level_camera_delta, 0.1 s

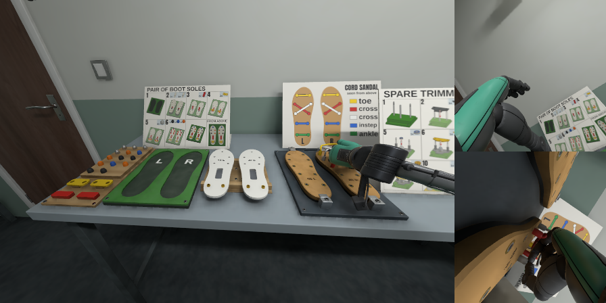R 404 270 428, 81 35 47, -55 17 82, 0, tips 18 37 107, 19 52 108, 6 45 63, -10 43 56, -22 42 51. L -208 -129 259, 6 66 75, -5 75 -65, 96, tips 15 12 123, 21 -106 124, 4 -106 125, -13 -107 122, -28 -104 102. Base. Head 5 10. Camera 324, -1 47 88, 100 3 0

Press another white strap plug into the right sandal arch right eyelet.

R500500500500499499500t500495501i499509500m500497508r500496507l501498507 L500500500500500500500 B500500500 E499500
